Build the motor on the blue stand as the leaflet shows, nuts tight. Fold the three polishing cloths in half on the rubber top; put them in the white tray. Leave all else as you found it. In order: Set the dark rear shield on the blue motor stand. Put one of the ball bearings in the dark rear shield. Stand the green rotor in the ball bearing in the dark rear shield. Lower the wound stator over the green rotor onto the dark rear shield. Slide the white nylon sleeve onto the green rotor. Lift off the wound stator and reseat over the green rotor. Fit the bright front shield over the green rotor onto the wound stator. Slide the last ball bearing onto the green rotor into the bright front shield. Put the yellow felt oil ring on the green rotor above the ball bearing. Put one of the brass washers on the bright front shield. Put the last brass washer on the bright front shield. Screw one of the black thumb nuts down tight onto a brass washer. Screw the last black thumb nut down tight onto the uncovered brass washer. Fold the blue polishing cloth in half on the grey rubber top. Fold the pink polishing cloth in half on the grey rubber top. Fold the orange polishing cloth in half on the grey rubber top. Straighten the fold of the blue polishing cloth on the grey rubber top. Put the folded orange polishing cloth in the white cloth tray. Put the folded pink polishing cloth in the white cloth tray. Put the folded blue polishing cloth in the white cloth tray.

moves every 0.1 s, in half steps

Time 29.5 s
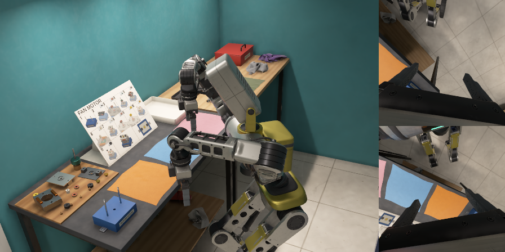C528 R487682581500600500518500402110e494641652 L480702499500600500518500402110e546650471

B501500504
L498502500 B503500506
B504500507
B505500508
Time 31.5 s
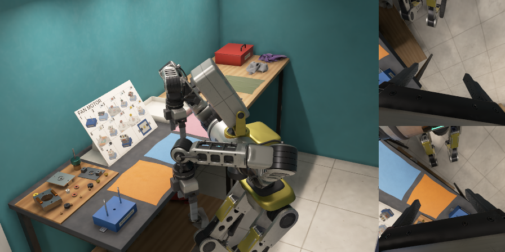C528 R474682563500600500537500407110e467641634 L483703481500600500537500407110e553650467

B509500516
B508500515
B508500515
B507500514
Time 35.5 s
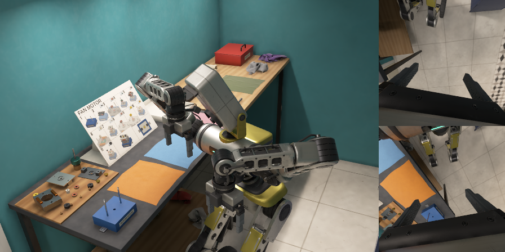C528 R477682537500600500567500426110e445641600 L513703463500600500567500426110e584650474

B501500508
R498500502 L498500502 B502500502
B503500502
hold
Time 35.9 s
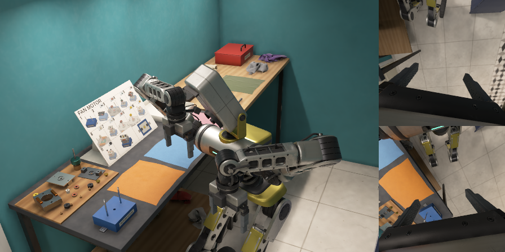C528 R476682536500600500568500427110e444641598 L514702462500600500568500427110e586650475

hold
hold
hold
hold
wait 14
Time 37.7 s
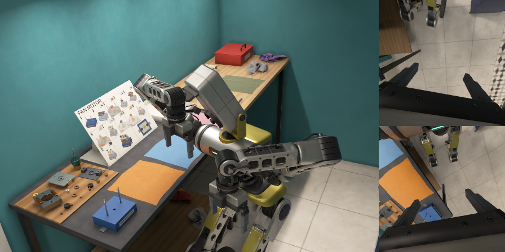C528 R476682535500600500568500427110e444641598 L514702462500600500568500427110e586650474

B500500508
B500500524
B500500541
R502500498 L502500498 B500500554
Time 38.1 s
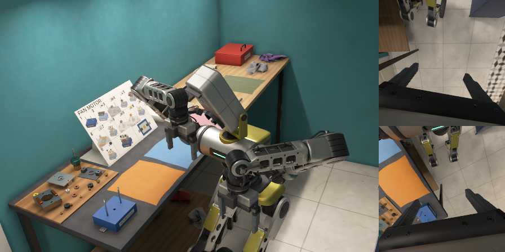C528 R480682530500600500575500433110e442641592 L524702461500600500574500433110e592650478

L502500500 B500500562
L502500500 B500500565
B500500562
B500500553
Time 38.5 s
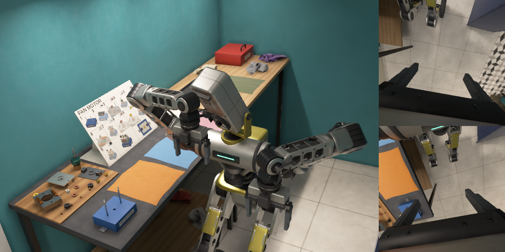C528 R488682522500600500585500447110e441641574 L544703461500600500585500447110e609650491

B500500539
B500500522
L498500500 B503500507
R498500502 L496500500 B515500499
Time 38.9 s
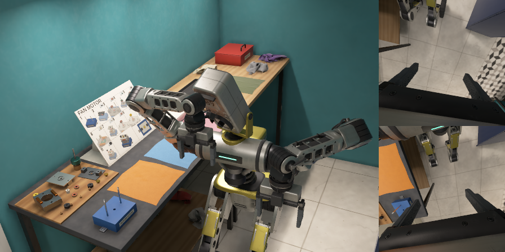C528 R492682518500600500589500454110e441641566 L552702461500600500589500454110e616650497

B531500498
B544500499
B551500499
B550500499
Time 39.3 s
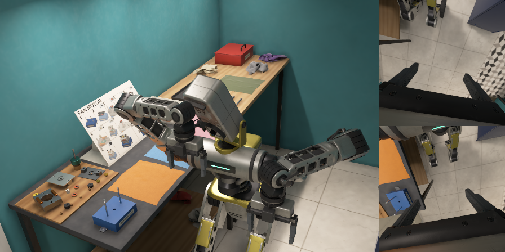C528 R483682501500600500588500453110e432641552 L542703444500600500588500453110e607650481

B542500500
B528500500
B512500500
hold
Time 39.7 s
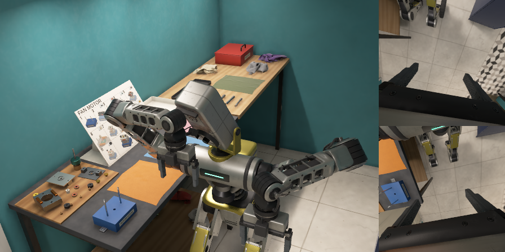C528 R477682491500600500588500453110e426641540 L537703434500600500588500453110e600650469

hold
hold
hold
hold
hold
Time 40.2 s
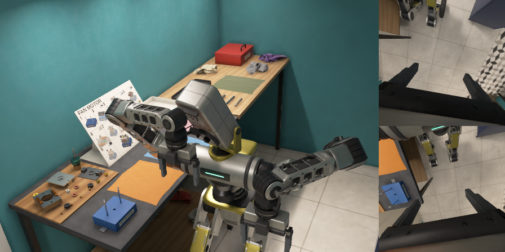C528 R478682492500600500588500453110e427641541 L537703435500600500588500453110e601650470

R500496500 L500496500
R500484500e500484500 L500484500e500484500
R500468500e500466500 L500468500e500466500
R500456500e500456500 L500456500e500456500
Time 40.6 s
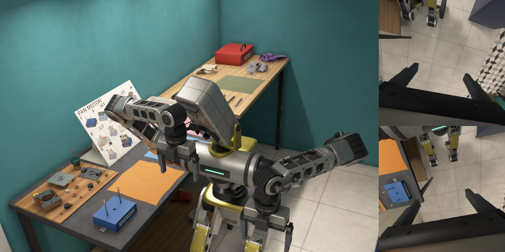C528 R478677492500600500588500453110e427637541 L537697435500600500588500453110e601647470

R500448500e502456500 L500448500e498454502
R500450500e502458500 L500450500e498456502
R500456500e500460500 L500456500e500458500
R500460500e500460500 L500460500e500460500
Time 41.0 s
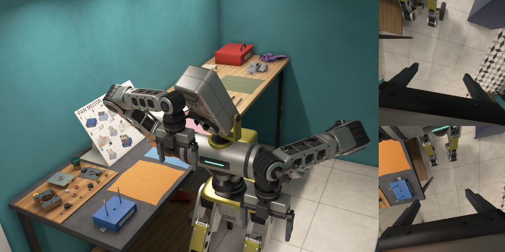C528 R478666492500600500588500453110e427628540 L537687435500600500588500453110e601637470

R500462500e500460500 L500462500e500460500
R500464500e500460500 L500464500e500460498
R500472500e496460500 L500472500e502462496
L500486500
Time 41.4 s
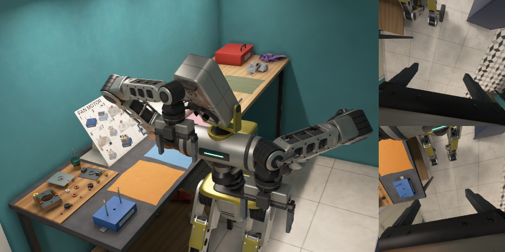C528 R478659492500600500588500453110e427619540 L537680435500600500588500453110e601628470

R500498500 L500498500
hold
hold
hold
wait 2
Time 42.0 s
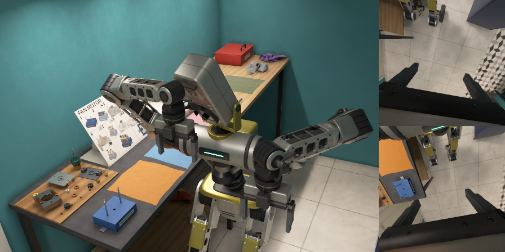C528 R478659492500600500588500453110e426618540 L537680435500600500588500453110e601628470

R498500500500500496500
R494500500501498492500
R488502497501496490500e474520496
R486504497499496486500e464528495
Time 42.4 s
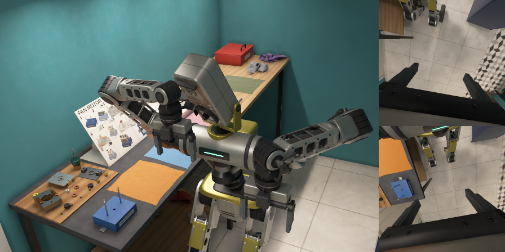C528 R477660492505600500589496455110e423621540 L537680435500600500588500453110e601628470

R482504497499498482500e458534499
R476504496500498480500e454540500
R470506496500498478500e448550502
R466508495498500474500e443558507
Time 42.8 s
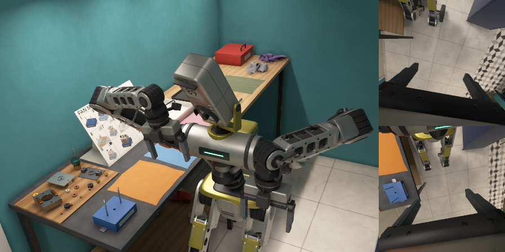C528 R472661491520598500588482456110e413630540 L537680435500600500588500453110e601628470

R460512495496502472500e443566513
R452516496496504472500e444572520
R446518498496506470500e446578528
R440524499494510469500e449582538
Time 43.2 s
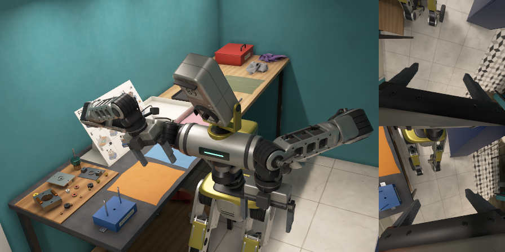C528 R462664490541591496581462455110e401645545 L537680435500600500588500453110e601628470

R432530502494514471500e454588548
R427534506494516475500e463584557
R423540512496520478500e472578568
R420546518497524482500e482572577
